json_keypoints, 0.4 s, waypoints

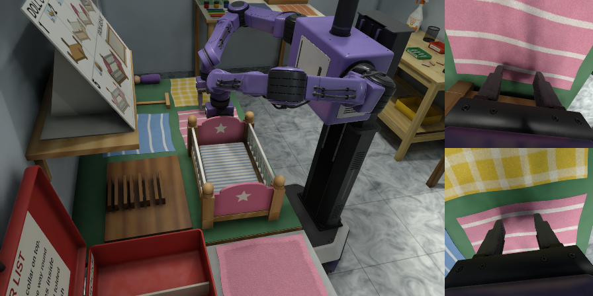R 424 -227 38, 0 0 -100, -100 6 0, 53. L 433 -34 39, 0 0 -100, -100 5 0, 55. Base. Camera 734 933 793, -24 -73 -63, -96 27 5
{"right": {"points": [424.2, -227.7, 158.3, 460.8, -229.6, 38.2, 387.5, -225.2, 38.3]}, "left": {"points": [433.2, -33.9, 158.7, 395.2, -31.8, 38.9, 470.1, -35.8, 38.5]}, "base": [0.0, 0.0, 0.000]}

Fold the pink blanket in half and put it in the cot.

{"right": {"points": [423.1, -228.2, 135.2, 459.7, -230.2, 15.2, 386.4, -225.8, 15.2]}, "left": {"points": [433.1, -33.5, 131.8, 395.8, -31.9, 11.8, 470.7, -35.9, 11.9]}}
